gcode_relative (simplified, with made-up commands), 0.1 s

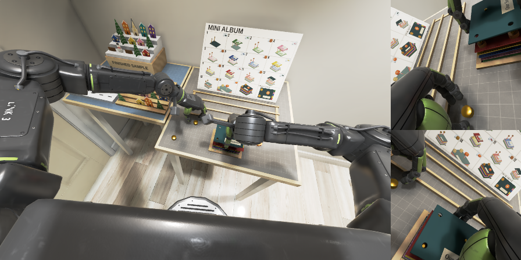R 393 -97 72, 0 6 -100, 98 -19 -1, 80, tips 15 -1 125, 23 95 126, 7 94 125, -10 43 56, -22 42 51. L 489 42 39, 0 0 -100, -34 94 0, 32, tips 15 -23 125, 24 -70 125, 6 -70 125, -10 -40 67, -21 -39 60. Base. Head 5 57. Camera 93 6 547, 55 5 -84, 9 -100 0

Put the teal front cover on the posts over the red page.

T1 G91 G1 X-0.4 Y-0.3 Z-0.9 A0.0 B0.0 C0.0 S65.6
T2 G91 G1 X0.0 Y0.0 Z0.0 A0.0 B0.0 C0.0 S31.3
